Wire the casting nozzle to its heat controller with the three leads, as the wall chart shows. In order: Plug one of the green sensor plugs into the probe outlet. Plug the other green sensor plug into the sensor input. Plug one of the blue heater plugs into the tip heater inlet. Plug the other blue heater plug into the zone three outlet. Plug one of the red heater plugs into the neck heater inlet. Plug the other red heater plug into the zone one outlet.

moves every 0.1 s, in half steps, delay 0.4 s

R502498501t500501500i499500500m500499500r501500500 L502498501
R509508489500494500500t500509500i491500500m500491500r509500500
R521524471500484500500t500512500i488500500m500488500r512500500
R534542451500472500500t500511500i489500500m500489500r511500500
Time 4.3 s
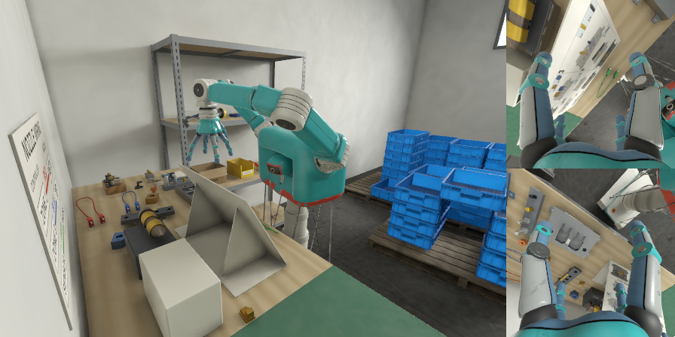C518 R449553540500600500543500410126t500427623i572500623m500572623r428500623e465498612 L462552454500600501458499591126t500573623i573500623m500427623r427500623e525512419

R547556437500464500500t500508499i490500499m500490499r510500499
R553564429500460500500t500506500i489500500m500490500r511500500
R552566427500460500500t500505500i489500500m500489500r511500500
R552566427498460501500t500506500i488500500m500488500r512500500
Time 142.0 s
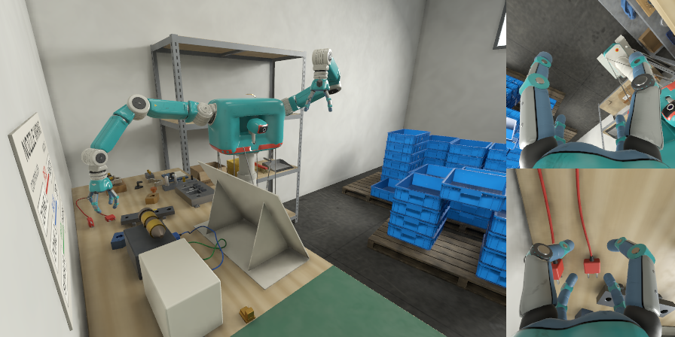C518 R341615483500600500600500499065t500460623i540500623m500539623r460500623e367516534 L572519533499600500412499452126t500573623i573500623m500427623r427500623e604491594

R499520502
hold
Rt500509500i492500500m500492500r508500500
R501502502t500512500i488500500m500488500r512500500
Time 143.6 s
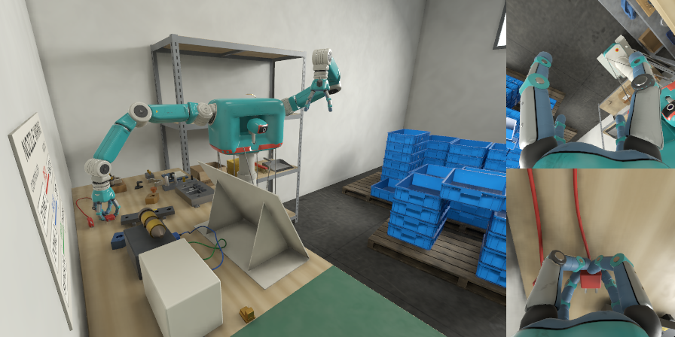C518 R342625482495600505600505504023t500492614i502500610m500529622r472500622e370524529 L572519533499600500412499452126t500573623i573500623m500427623r427500623e604491594

R501502502m500491500r508500500
Rr509500499
Rm500490498
Rm500489497r510500497
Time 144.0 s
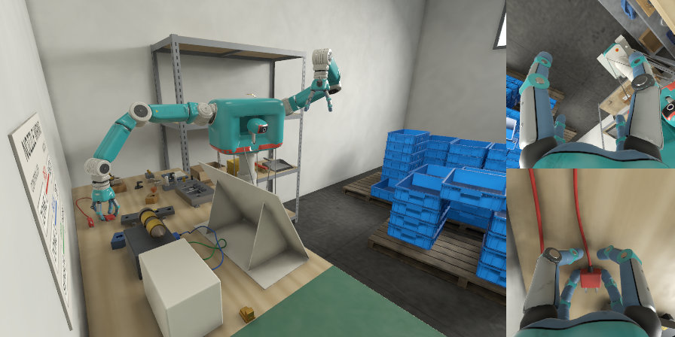C518 R342625483495600505600505504040t500476623i523500622m500530624r471500624e370524530 L572519533499600500412499452126t500573623i573500623m500427623r427500623e604491594

R501500502m500488497r511500497
R501494502r512500496
R501482502m500487496r513500496
R498464501m500486495
R498448501m500485495r514500495
R501440502m500485494r515500494
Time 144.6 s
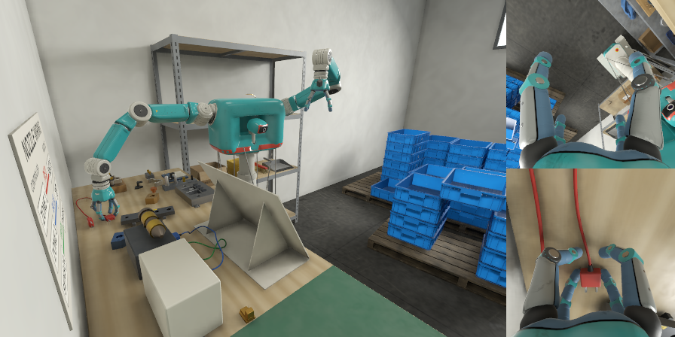C518 R342624483495600505600505504040t500475623i525500623m500529625r471500625e370524530 L572519533499600500412499452126t500573623i573500623m500427623r427500623e604491594

R501448502m500484494
R501472502r516500494
Rm500483493r517500493
Rr518500493
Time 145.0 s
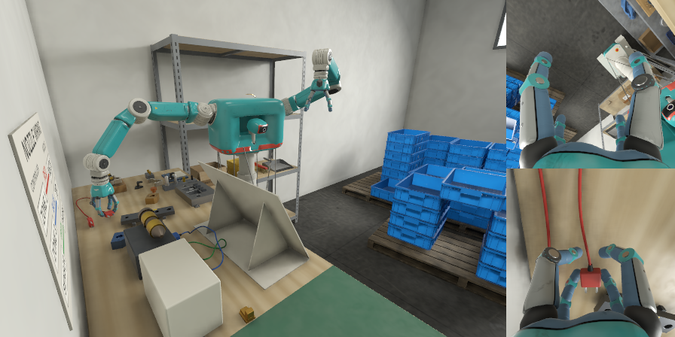C518 R342618483495600505600505505040t500475623i525500623m500529625r471500625e369519532 L572519533499600500412499452126t500573623i573500623m500427623r427500623e604491594

Rm500482493
Rm500481493r519500493
Rm500481492
R516484498499510498500m500480492r520500492
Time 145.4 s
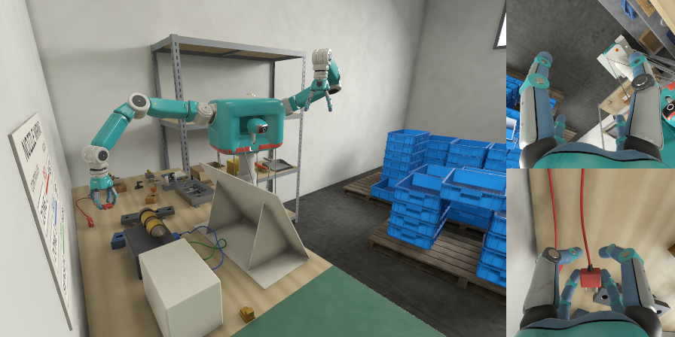C518 R342612483495600505600505505040t500475623i525500623m500529624r471500624e367515534 L572519533499600500412499452126t500573623i573500623m500427623r427500623e604491594

R542464493497524497500r521500492
R564444490495536497500m500479491
R578434491495544495500r522500491
R589438490495550495500m500478491
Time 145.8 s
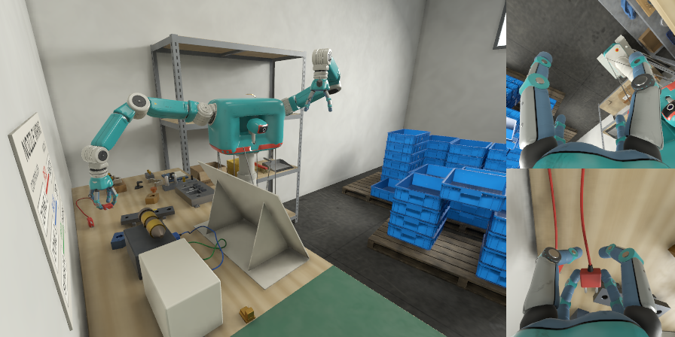C518 R342611483495600505600505504040t500475623i525500623m500528624r471500624e367515534 L572519533499600500412499452126t500573623i573500623m500427623r427500623e604491594

R594448486495552495500r523500490
R600466485497550497500m500477490r524500490
R605480483498550499500
R607490483500550500500m500476489r525500489
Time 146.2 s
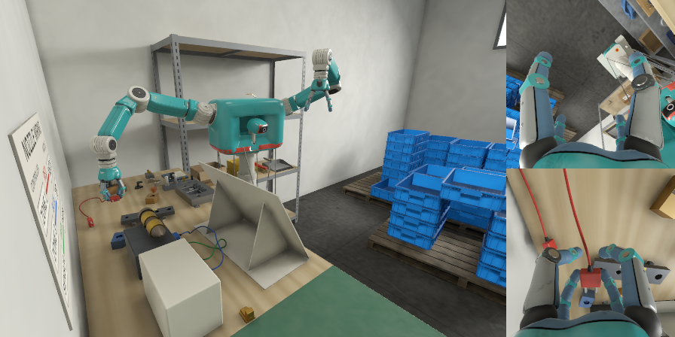C518 R357600480499600502597502476039t500475623i525500623m500528624r471500624e366508539 L572519533499600500412499452126t500573623i573500623m500427623r427500623e604491594

R607492483500550500500
R610494484500550500500m500475489r526500489
R610494484499550498500r527500488
R606498477501550498500m500474489e534516449
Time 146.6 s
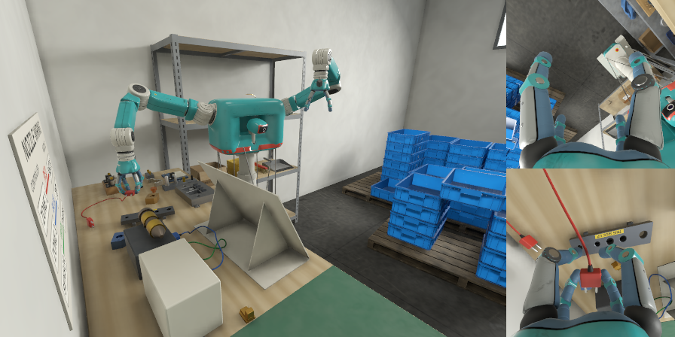C518 R379594477500600500582500443039t500475623i525500623m500528624r471500624e366505540 L572519533499600500412499452126t500573623i573500623m500427623r427500623e604491594

R600506466500552500500m500474488r528500487e545522438
R590518450500552500500m500473488
R579536441500552500500r529500487
R570542433500550500500m500472487r529500486
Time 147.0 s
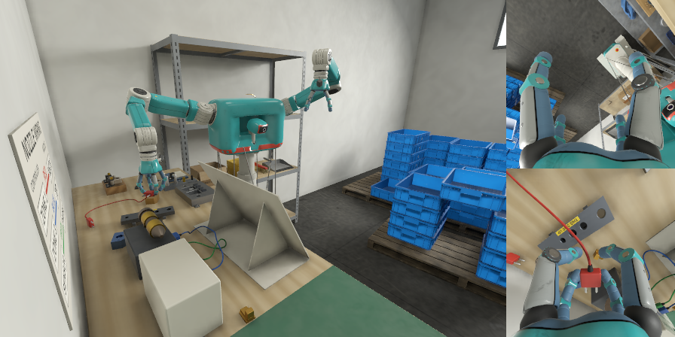C518 R402593473500600500556500417039t500475623i525500623m500528624r471500624e370509533 L572519533499600500412499452126t500573623i573500623m500427623r427500623e604491594

R570544431500550500500r530500486
R565546434499548498500
R558550440499544498500m500471486r531500485
R536550459501532496500
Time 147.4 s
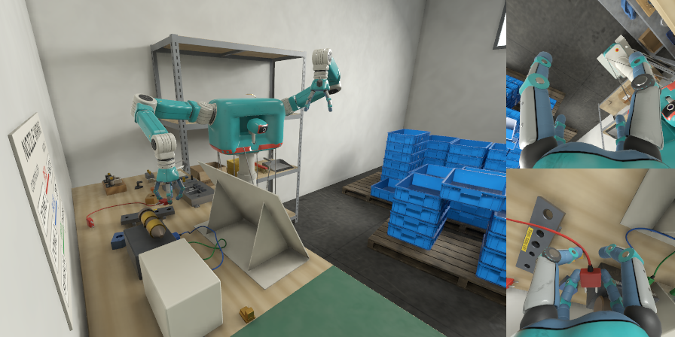C518 R421599461500600500521500402039t500475623i525500623m500528624r472500624e381515519 L572519533499600500412499452126t500573623i573500623m500427623r427500623e604491594

R516550483504520493500m500470486r532500484
R501536498
R498512501501502498500m500469485
Rr533500483
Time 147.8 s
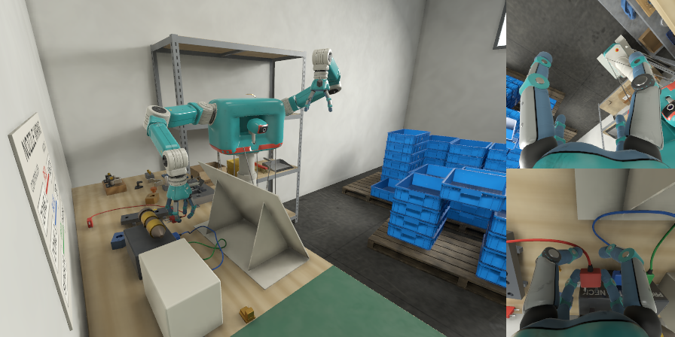C518 R434610448501600502488502401039t500475623i525500623m500528624r472500624e398527507 L572519533499600500412499452126t500573623i573500623m500427623r427500623e604491594

Rm500468484
Rr534500482
Rm500467484
hold
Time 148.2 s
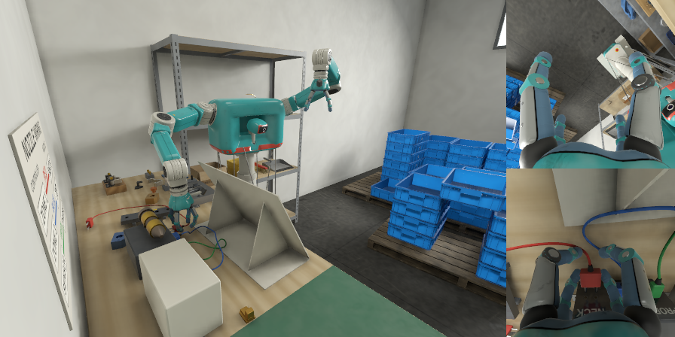C518 R435616446504600504482505402039t500475623i525500623m500528624r472500624e404534505 L572519533499600500412499452126t500573623i573500623m500427623r427500623e604491594

Rm500466483r535500481
hold
Rm500465482
hold
R499496502m500465481r536500480
hold
R499496502
hold
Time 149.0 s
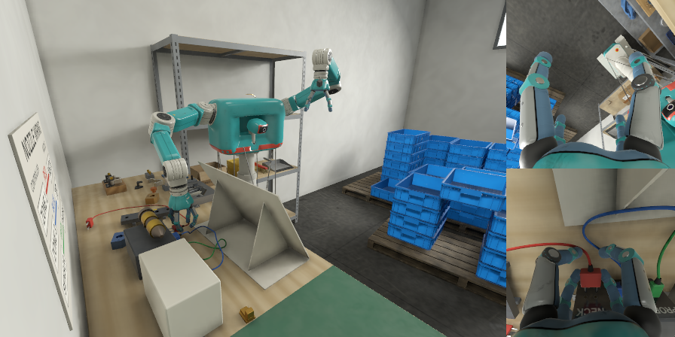C518 R435616446504600504482504402039t500475623i525500623m500528624r472500624e404534505 L572519533499600500412499452126t500573623i573500623m500427623r427500623e604491594

Rm500464481
R496498501m500464480
R489498497497498503500
R483498490495496505500r536500479
R483496490
R485496492499500502500
R491496496498500501500e500496500
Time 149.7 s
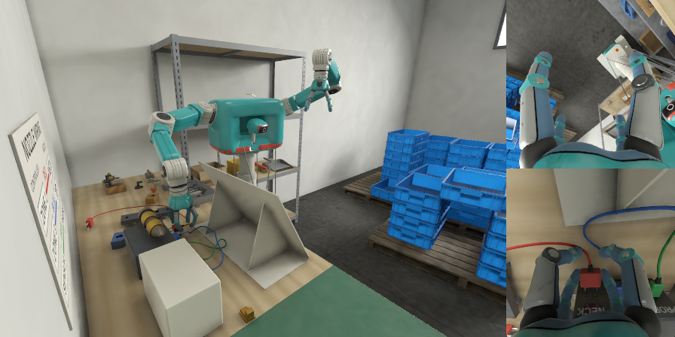C518 R435616447504600504482504402039t500475623i525500623m500528624r472500624e403533505 L572519533499600500412499452126t500573623i573500623m500427623r427500623e604491594

Rm500464479e500494500
hold
hold
R490498494496500507500
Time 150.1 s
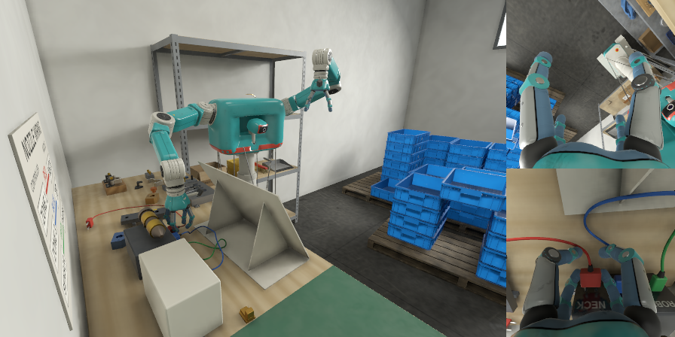C518 R432616444502600502483502401039t500475623i525500623m500528624r472500624e403534505 L572519533499600500412499452126t500573623i573500623m500427623r427500623e604491594

R483500490491500513500
R478500488488500516500
R471500485486502516500
R473502487488500516500
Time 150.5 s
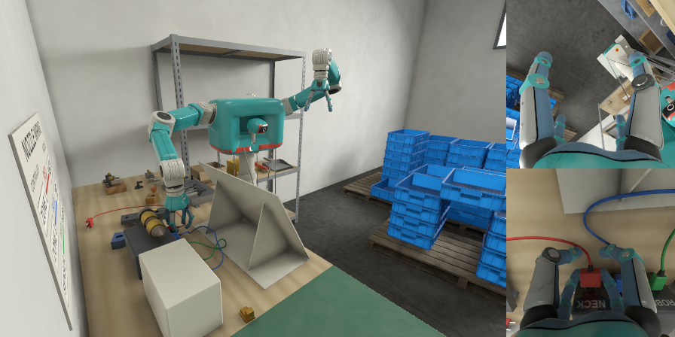C518 R432616444502600501484502401039t500475623i525500623m500528624r472500624e403533505 L572519533499600500412499452126t500573623i573500623m500427623r427500623e604491594

R467500484488500516500
R467500484491502511500
hold
hold
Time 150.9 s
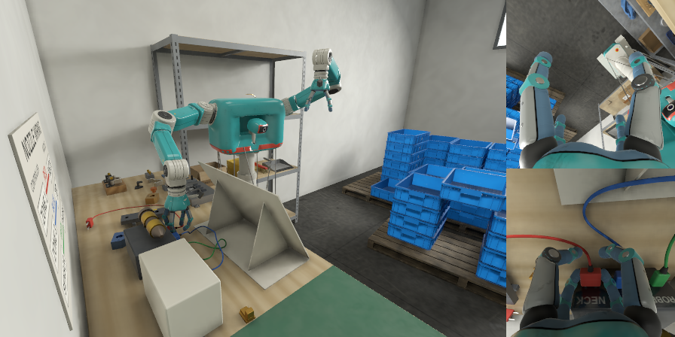C518 R430617443493600495484494401039t500475623i525500623m500528624r472500624e404532504 L572519534499600500412499452126t500573623i573500623m500427623r427500623e604491594

hold
R484500496
R492500500
R501498502
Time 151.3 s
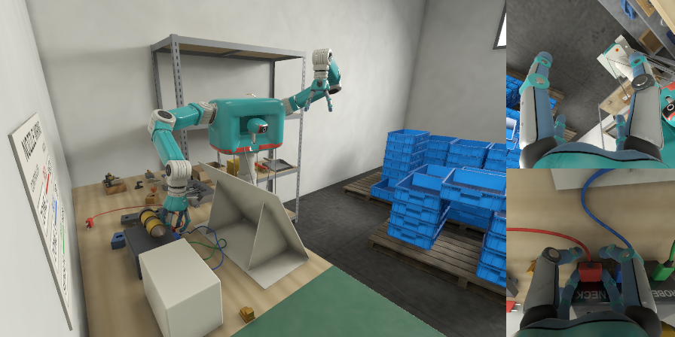C518 R428617441487599490485488402039t500475623i525500623m500528624r472500624e404531504 L572519533499600500412499452126t500573623i573500623m500427623r427500623e604491594

R501498502
hold
hold
hold
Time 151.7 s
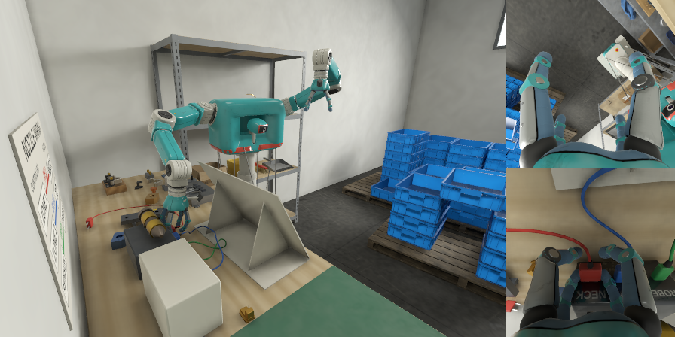C518 R428617442486598489485487402039t500475623i525500623m500528624r472500624e404531504 L572519533499600500412499452126t500573623i573500623m500427623r427500623e604491594

hold
R499500502
hold
hold
R498500501t500495500i505500500m500468481r532500481
